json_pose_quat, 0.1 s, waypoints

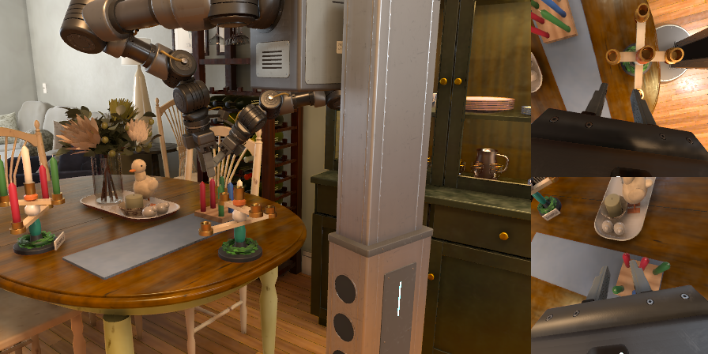R 613 11 205, 48 45 -75, 69 -73 0, 36. L 353 175 252, 8 -23 -97, -98 14 -12, 41. Base. Camera -740 749 525, 79 -56 -23, -58 -82 0
{"right": {"position": [0.613, 0.011, 0.205], "rotation": [0.130, -0.869, -0.347, -0.328], "gripper": 0.036}, "left": {"position": [0.353, 0.175, 0.252], "rotation": [0.044, 0.644, -0.755, 0.116], "gripper": 0.041}, "base": [0.000, 0.000, 0.000]}

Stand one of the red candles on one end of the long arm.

{"right": {"position": [0.651, 0.032, 0.177], "rotation": [0.125, -0.872, -0.335, -0.335]}, "left": {"position": [0.376, 0.193, 0.265], "rotation": [0.062, 0.698, -0.696, 0.157]}}
